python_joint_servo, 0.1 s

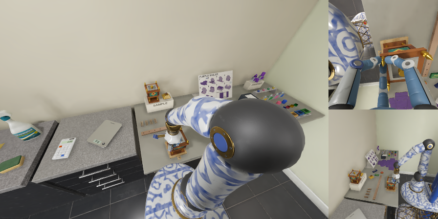R joints -11 -5 -9 144 -4 41 43, 303 -2 158, -1 -3 -100, 78 -63 1, 8, tips 0 -13 146, 11 6 146, -9 5 146. Torso joints 583. Base. Camera 18 129 760, 68 -19 -70, -27 -96 0
arm.servo_j([-0.187, -0.085, -0.160, 2.518, -0.064, 0.721, 0.751])
arm.gripper.move(0.008)
arm.move_thumb(0.000, -0.013, 0.146)
arm.move_index(0.011, 0.006, 0.146)
arm.move_middle(-0.009, 0.005, 0.146)
torso.move(0.583)
base.move(0.000, 0.000, 0.000)

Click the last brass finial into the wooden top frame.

arm.gripper.move(0.013)
arm.move_thumb(0.000, -0.016, 0.145)
arm.move_index(0.014, 0.008, 0.144)
arm.move_middle(-0.012, 0.007, 0.145)
